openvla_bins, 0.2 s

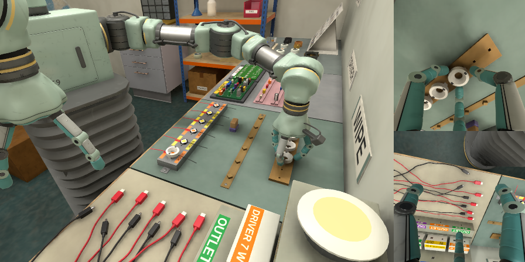R -246 44 403, 6 83 56, 73 -42 54, 142, tips 0 -82 147, 71 41 147, -71 41 147. L 257 71 659, 6 83 56, -63 46 -62, 47, tips 0 31 147, 28 -16 146, -27 -16 146. Base. Camera 470, -6 -83 -56

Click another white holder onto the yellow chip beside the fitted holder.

128 128 128 128 128 128 255 128 128 128 128 128 128 128 128 128 128 128 128 128 128 128 71 128 126 128 127 129 128 128 128 128 128 128 128
